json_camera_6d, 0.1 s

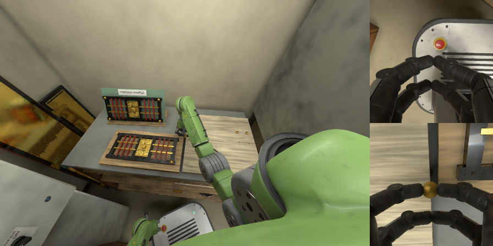R 4 72 794, 1 64 77, -99 -8 8, 13, tips 19 -15 130, 18 13 130, -18 7 128, -18 -7 128. L -194 656 763, 0 64 77, 92 -29 24, 0, tips 18 9 146, 18 -4 146, -18 -6 146, -18 7 146. Base. Head -22 50. Camera 1498, 0 -64 -77
{"right": {"position": [0.004, 0.072, 0.794], "rotation": [-0.116, 0.765, -0.634, -0.993, -0.083, 0.081], "gripper": 0.013, "thumb": [0.019, -0.015, 0.130], "index": [0.018, 0.013, 0.130], "middle": [-0.018, 0.007, 0.128], "ring": [-0.018, -0.007, 0.128]}, "left": {"position": [-0.194, 0.656, 0.763], "rotation": [-0.381, -0.712, 0.590, 0.925, -0.293, 0.244], "gripper": 0.000, "thumb": [0.018, 0.009, 0.146], "index": [0.018, -0.004, 0.146], "middle": [-0.018, -0.006, 0.146], "ring": [-0.018, 0.007, 0.146]}, "base": [0.000, 0.000, 0.000], "head": [-0.391, 0.879]}

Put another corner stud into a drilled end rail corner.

{"right": {"position": [-0.042, 0.074, 0.799], "rotation": [-0.115, 0.766, -0.632, -0.993, -0.089, 0.073], "gripper": 0.000, "thumb": [0.019, -0.010, 0.128], "index": [0.018, 0.004, 0.126], "middle": [-0.018, 0.005, 0.126], "ring": [-0.018, -0.005, 0.126]}, "left": {"position": [-0.194, 0.656, 0.763], "rotation": [-0.381, -0.711, 0.591, 0.925, -0.294, 0.243], "gripper": 0.000, "thumb": [0.018, 0.006, 0.145], "index": [0.018, -0.001, 0.145], "middle": [-0.018, -0.003, 0.144], "ring": [-0.018, 0.003, 0.144]}, "base": [0.000, 0.000, 0.000], "head": [-0.391, 0.879]}
